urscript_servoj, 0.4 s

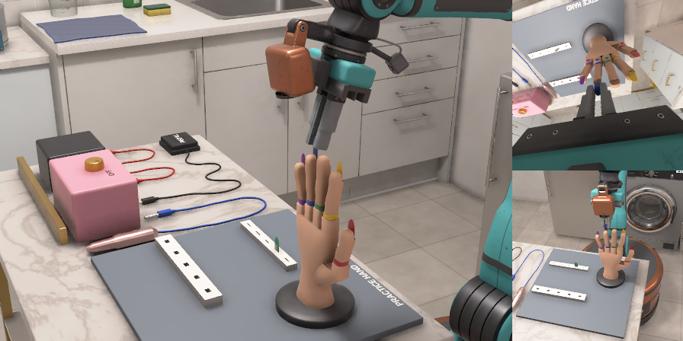R joints -12 -19 101 -2 80 8, 508 84 283, 30 2 -95, -7 100 0, 11. Camera 965 978 674, -34 -85 -40, -93 38 -1
servoj([-0.2032, -0.3303, 1.7632, -0.0372, 1.4017, 0.1330])
rq_move(229)

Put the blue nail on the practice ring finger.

servoj([-0.2025, -0.3316, 1.7941, -0.0370, 1.3731, 0.1331])
rq_move(254)
